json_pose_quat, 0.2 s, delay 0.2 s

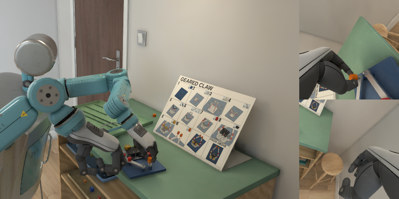R 490 -392 208, 0 0 -100, 99 15 0, 8, tips 18 30 107, 18 63 108, 6 43 74. L 591 -17 57, 26 29 -92, -79 61 -3, 4, tips 15 -34 124, 16 -61 125, 7 -45 63. Base. Camera 600 -966 574, -2 95 -30, 100 4 5
{"right": {"position": [0.490, -0.392, 0.208], "rotation": [0.002, 0.653, 0.758, 0.001], "gripper": 0.008, "thumb": [0.018, 0.030, 0.107], "index": [0.018, 0.063, 0.108], "middle": [0.006, 0.043, 0.074]}, "left": {"position": [0.591, -0.017, 0.057], "rotation": [0.185, -0.433, 0.879, 0.074], "gripper": 0.004, "thumb": [0.015, -0.034, 0.124], "index": [0.016, -0.061, 0.125], "middle": [0.007, -0.045, 0.063]}, "base": [0.000, 0.000, 0.000]}

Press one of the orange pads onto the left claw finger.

{"left": {"position": [0.591, -0.017, 0.053], "gripper": 0.000, "thumb": [0.017, -0.051, 0.118], "index": [0.018, -0.046, 0.119]}}
